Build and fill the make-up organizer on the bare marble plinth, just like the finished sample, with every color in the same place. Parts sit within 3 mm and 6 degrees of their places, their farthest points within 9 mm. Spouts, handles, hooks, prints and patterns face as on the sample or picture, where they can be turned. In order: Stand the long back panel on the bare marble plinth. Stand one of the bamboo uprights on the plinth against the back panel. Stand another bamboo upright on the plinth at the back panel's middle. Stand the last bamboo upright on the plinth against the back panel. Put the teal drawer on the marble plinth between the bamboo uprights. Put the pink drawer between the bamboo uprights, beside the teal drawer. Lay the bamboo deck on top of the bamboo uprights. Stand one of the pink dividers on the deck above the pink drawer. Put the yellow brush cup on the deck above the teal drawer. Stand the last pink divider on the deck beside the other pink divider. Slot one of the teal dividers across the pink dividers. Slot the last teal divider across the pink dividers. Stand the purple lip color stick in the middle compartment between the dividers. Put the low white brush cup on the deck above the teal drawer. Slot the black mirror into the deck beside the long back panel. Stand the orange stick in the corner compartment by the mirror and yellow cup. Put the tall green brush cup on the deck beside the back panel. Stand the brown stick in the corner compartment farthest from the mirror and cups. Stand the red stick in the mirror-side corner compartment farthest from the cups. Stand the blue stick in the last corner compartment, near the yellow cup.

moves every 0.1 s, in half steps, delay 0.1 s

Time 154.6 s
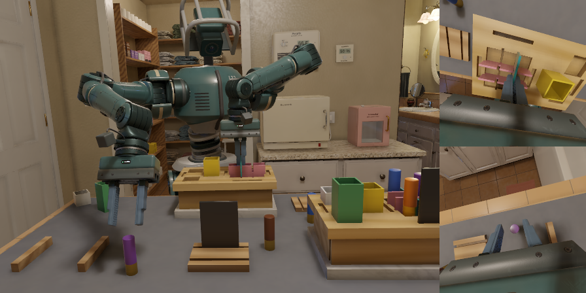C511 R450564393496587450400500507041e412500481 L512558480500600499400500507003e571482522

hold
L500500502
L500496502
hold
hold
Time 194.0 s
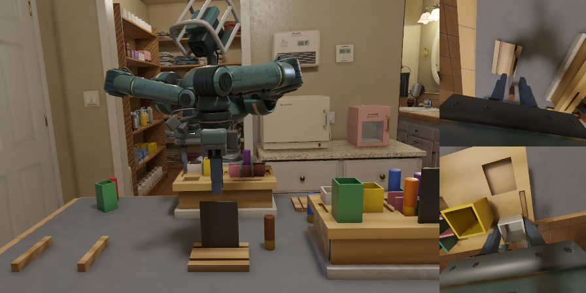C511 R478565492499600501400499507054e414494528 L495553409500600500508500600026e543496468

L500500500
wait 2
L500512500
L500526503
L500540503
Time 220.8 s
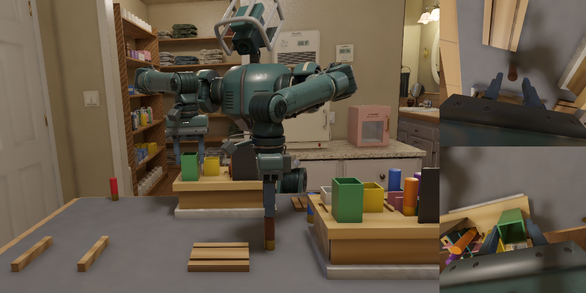C511 R476554470500600500400500508054e438494534 L522569413500600500508500600041e576502464

L500528500
L500518500
L500510500
hold
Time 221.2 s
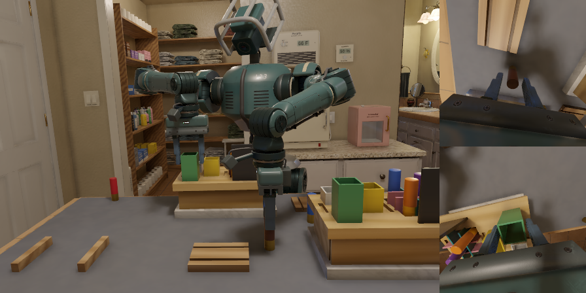C511 R476554470500600500400500508054e438494534 L522575413500600500508500600041e575505464

L500502500
L500500500500500500460
hold
hold
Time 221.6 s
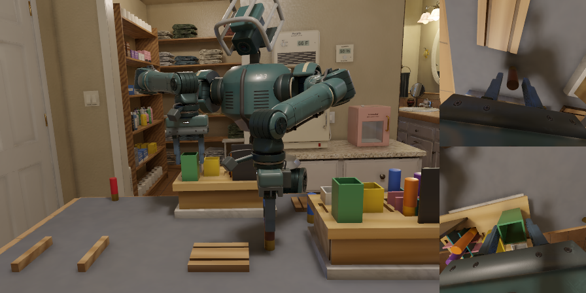C511 R476554470500600500400500508054e438494534 L522576413500600500508500600032e575505464

hold
hold
hold
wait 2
R500468500 L501472502
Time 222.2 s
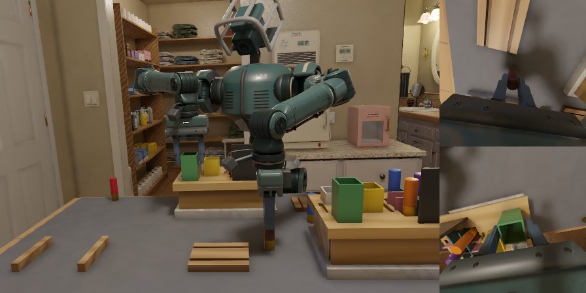C511 R476554470500600500400500508054e438494534 L522576413500600500508500600021e575505464

R498436501500500500487 L500440507
R487414507 L502412523
R470420517497500500500 L502404543
R442456529493500500500 L503406562
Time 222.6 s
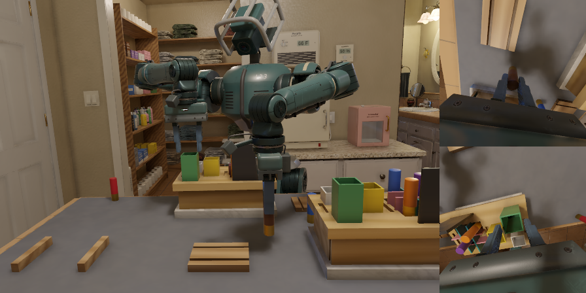C511 R475543470500600500400500508043e438489535 L522565415499600500508500600021e578499464

R419500541491500501500e432494564 L503412576
R407528545491500501500 L504416581
R407534545491500501500 L504416581
R410536546491500501500 L506418580
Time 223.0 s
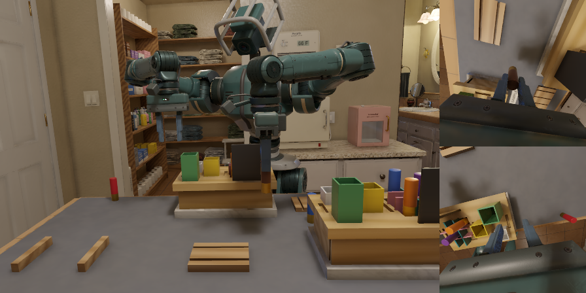C511 R460540478499600494400500508041e425487548 L523546429499600499508501600021e589488466

R408534544488500501500 L504418581e528454519
R408534544488500501500 L503418582e524454520
R407534545491500501500 L503424586e521458519
R408534544491500501500 L505444595
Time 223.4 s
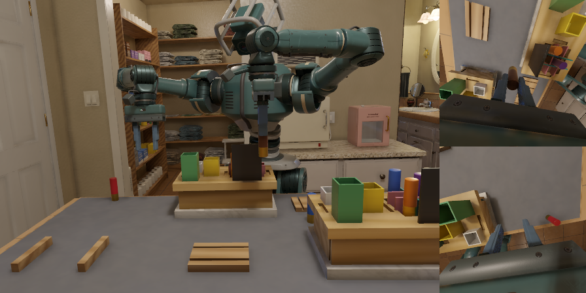C511 R438548489499599485400500507041e411493569 L524526449499600499508501600021e597476471

R408534544491502501500 L505470605502498499500
R408534544490502503500 L505498613
R411536544490500503500 L505520613
R426544538491500501500 L504542605e505496504
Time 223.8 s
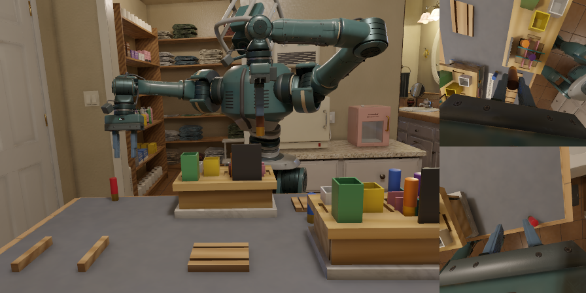C511 R421554497498598479400499508041e407497581 L525521468500600499507501600021e600473473

R446548527 L501558590e497500500
R469540512497500500500 L501576559e491514491
R488526504 L501582529e492524486
R497512500 L500562510
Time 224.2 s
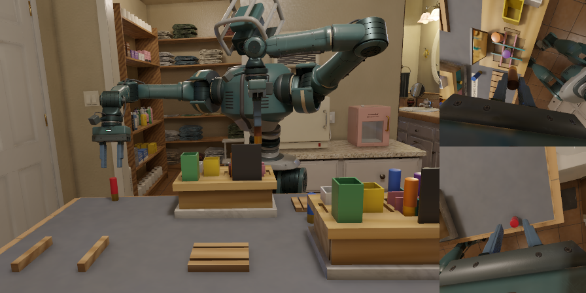C511 R409563503498597475400500508041e405502591 L525533486500600499507501600021e600474472

L500536503
L498514501
L500504500
hold
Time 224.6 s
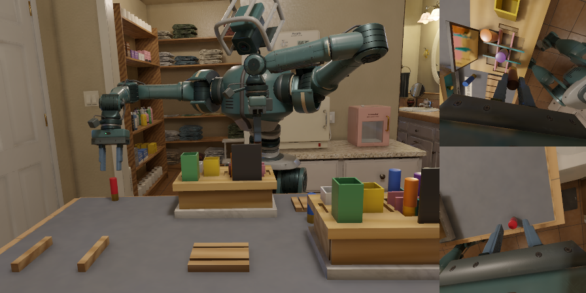C511 R409565503497597475400499508041e405503591 L525542487500600500507500600021e599477471

hold
L500500500
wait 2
L497502500
L497506500
L498520501
L500534500
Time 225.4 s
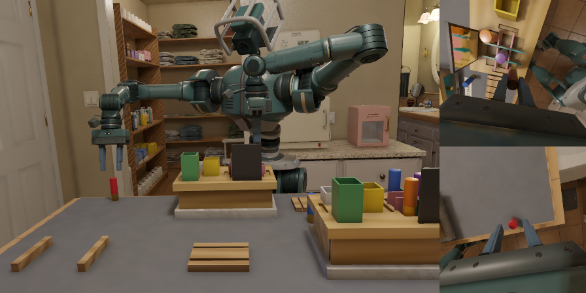C511 R409565503497597475400499508041e405503591 L525544488500600500507500600021e598478470

L500540500
L500538500
L500530500
L500520500
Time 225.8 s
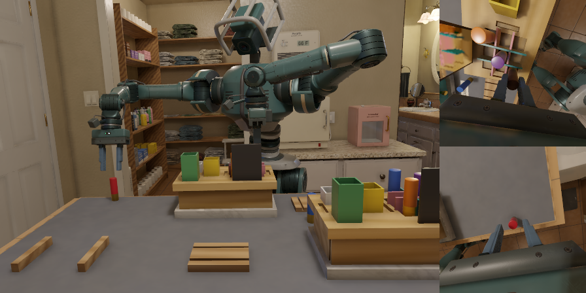C511 R409565503497597475400499508041e405503591 L525551487500600500507500600021e597481469

hold
L500502500
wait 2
L500500500500500500510
hold
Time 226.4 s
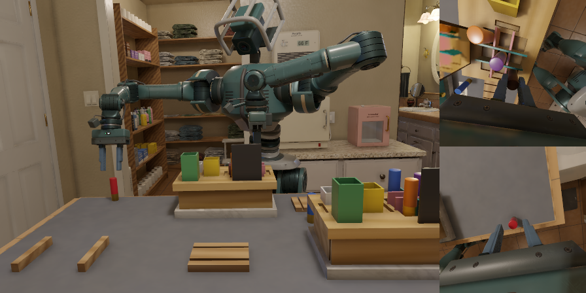C511 R409565503497597475400499508041e405503591 L525553487500600500507500600021e597482468

hold
hold
hold
hold
R503514500
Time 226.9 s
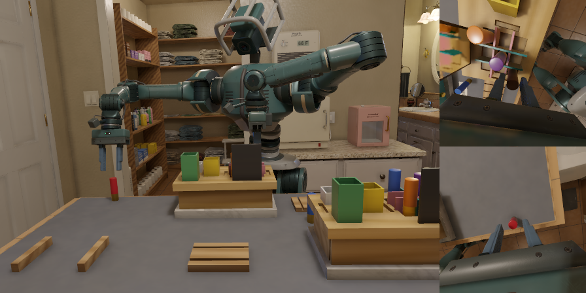C511 R409565503497597475400499508041e405503591 L525553487500600500507500600031e597482468

R504528499500498500500
R503540500
R500544500e501508494
R500542500e500508493
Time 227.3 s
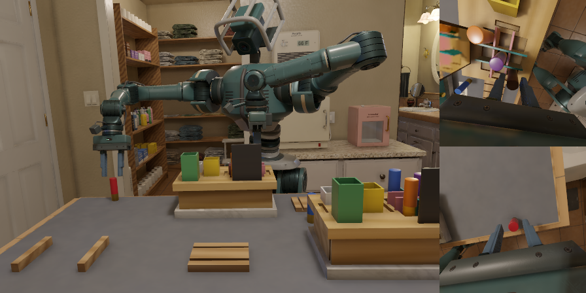C511 R409572503498597475400500507041e405505590 L525553487500600500507500600031e597482468

R499532498e503506493
R500520500
R500510500
R500504500
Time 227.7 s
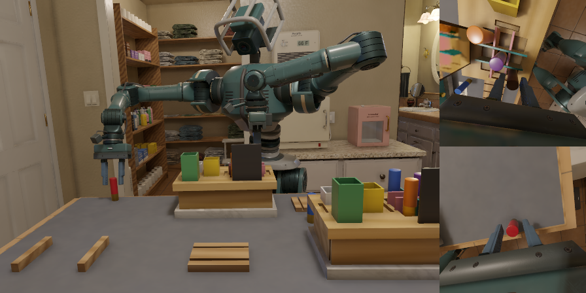C511 R409577503498597475400499507041e405506590 L525553487500600500507500600031e597482469

hold
hold
R500500500500500500460
hold
hold
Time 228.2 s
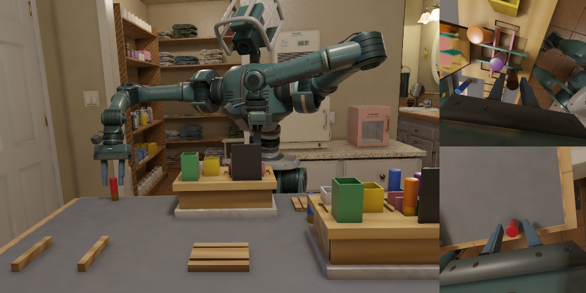C511 R409577503498597475400499507033e405506589 L525553487500600500507500600031e597482468

hold
hold
hold
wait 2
R503472500 L500470500
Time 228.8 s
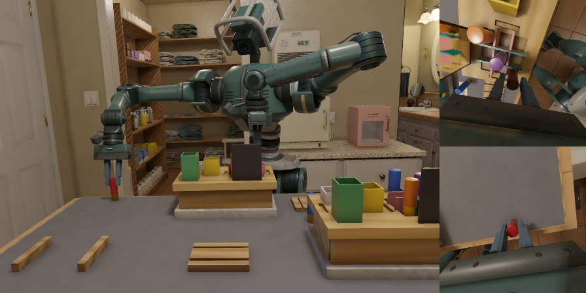C511 R409577503498597475400499507022e405506589 L525553487500600500507500600031e597482468

R507444500 L502438499e512470513
R528424495500496500500 L509414489e523464518
R554420486500492500500 L518414474e533474518
R577432477500490500500 L533436447e549494516
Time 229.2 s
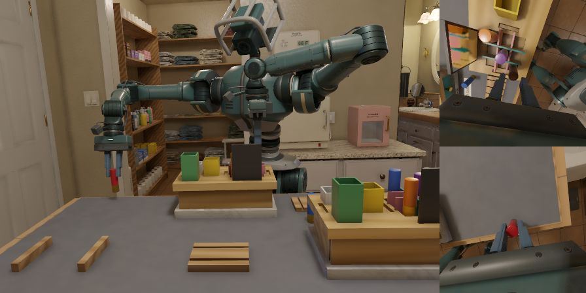C511 R412568503498597475400500506022e405503590 L526542487500600500507500600031e599477471

R593450472502488499500 L548466423e559512514
R601458472502488499500 L557484412
R602460471500486500500 L558490409
R602460471500486500500 L558492409
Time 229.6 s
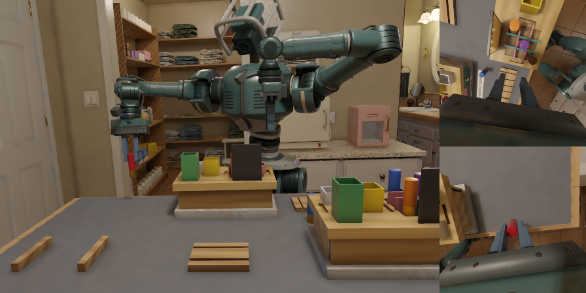C511 R433555496500597475400500497022e407497579 L536532470499600500507500600031e613480474

R602460471500486500500 L556490410
R602460471500488500500 L558492409
R601460472500488500500e532468435 L558492409e521508509
R601458472499486498500e540466432 L558494409
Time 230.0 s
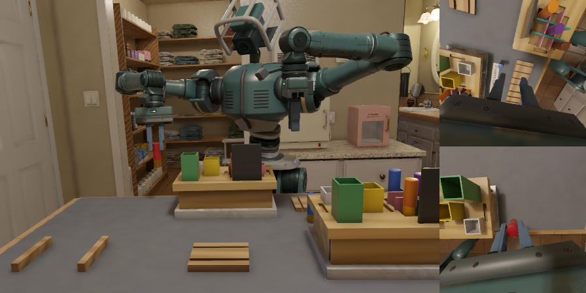C511 R454546490502597475401499487022e413491565 L549530451500600500507500600031e620484476

R601460472499486498500 L554496414498502501500
R601462472502486499500 L544510431
R602464471502486499500 L533522449
R602466471499486498500 L517520473
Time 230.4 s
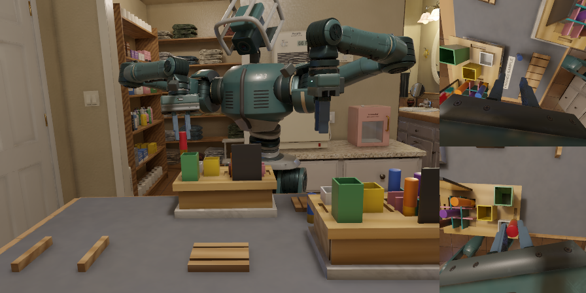C511 R475538484505597476403500477022e423485551 L559531434499600500508500600031e621486477

R603470472499486498500
R604474469500486500500
R607476470500486500500
R607480470499486498500
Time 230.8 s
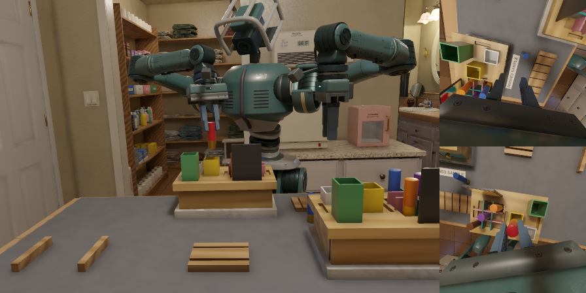C511 R497532477508597477405500468022e438482537 L560532432499600500508500600031e621487476

R605484471499486498500
R601502472499488498500
R590526474500490500500
R556554482500492500500
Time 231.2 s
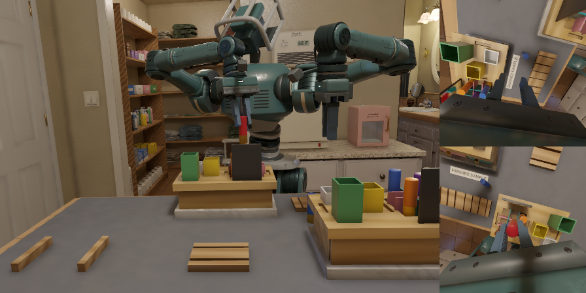C511 R519530471511597477409500459022e455482528 L560532432499600500508500600031e621487476

R521570492e515524487
R502556499e496520495
R498534501
R500514500 L500500500
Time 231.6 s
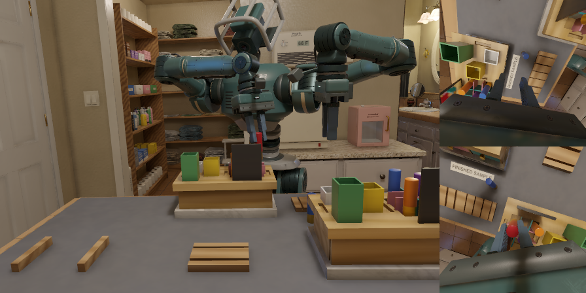C511 R524542470511597477410500456022e457487526 L560532432499600500508500600031e621486476

hold
hold
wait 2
R499502498
R500506497
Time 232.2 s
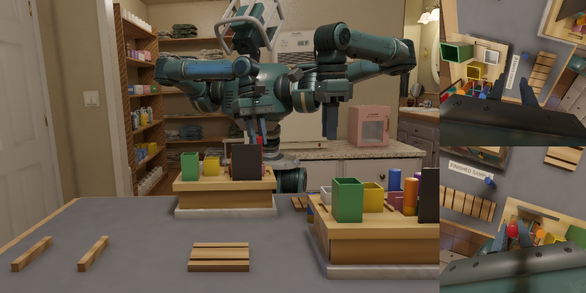C511 R524543470511597477410500456022e457487525 L560532432499600500508500600031e621486476

R500522497
R500536500
R500542500
R500538500
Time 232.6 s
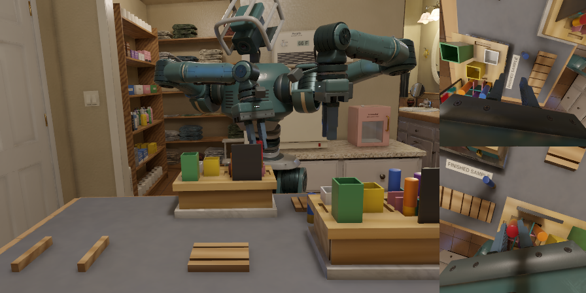C511 R524549469511597477410500456022e457490525 L560532432499600500508500600031e621486476

R500528500
R500520500
R500510500
hold
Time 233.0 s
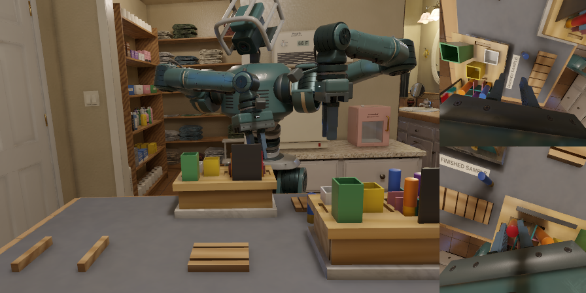C511 R524554469511597478410500456022e457492524 L560532432499600500508500600031e621486476

hold
R500500500500500500510
hold
hold
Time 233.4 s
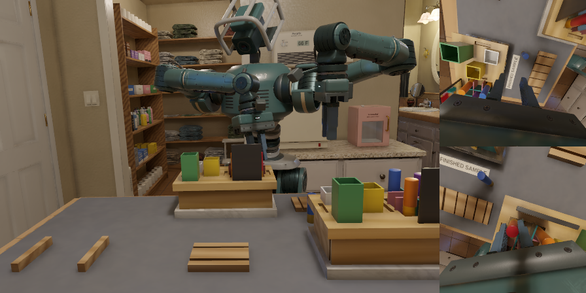C511 R524554469511597477410500456031e457492524 L560532432499600500508500600031e621486476

hold
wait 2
R500470500 L494522509500500500510
R500436500500500500540 L490548520
R498408501500500500540 L485570531
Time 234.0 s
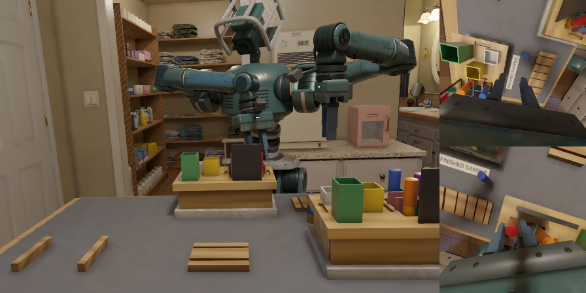C511 R524552469511597477410500456032e457491524 L560534433499600500508500600035e622487476

R492402503500498500540 L483580534
R466414507503492500540 L483584537
R435436512505486504540 L483584534
R408466517508480504540 L484572529e496516495
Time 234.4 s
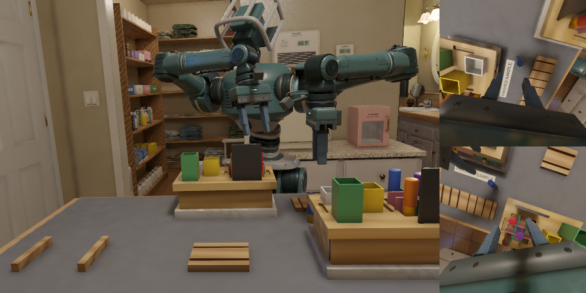C511 R520532470511597479412500453064e453482529 L556552441499600500508500600041e623493476

R396488521508478504540 L488556521e495508496
R392502521509476506533 L494536512
R392502521507476507500 L498522504
R394502520507476507500 L500510500
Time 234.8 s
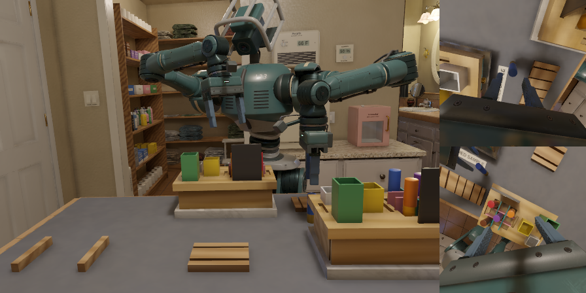C511 R498529475511598486421500439100e438484536 L554563444499600500508500600041e622495475

R392502521507478507500
R391502520507478507500e452504542 L500500500
R391502520506476508500
R391500520506476508500
